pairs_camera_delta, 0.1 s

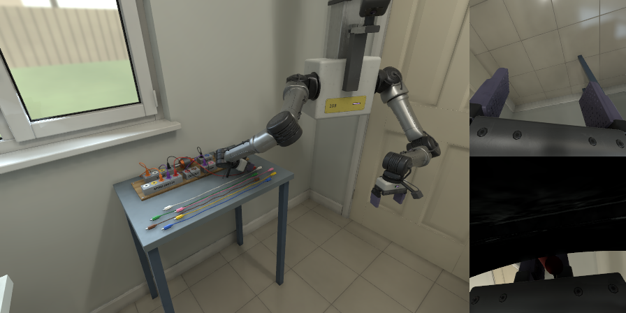R 74 49 1164, 72 23 65, -57 -33 75, 13. L 618 181 955, 5 90 43, -99 11 -12, 94. Base. Camera 1371, -5 -90 -43

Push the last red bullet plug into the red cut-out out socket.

R: position x=+0 y=+1 z=+0 rotation rx=-0.1 ry=+0.0 rz=+0.2 grip=-12 | L: position x=+0 y=+0 z=+0 | base forward=+0 left=+0 turn_left=+0.0
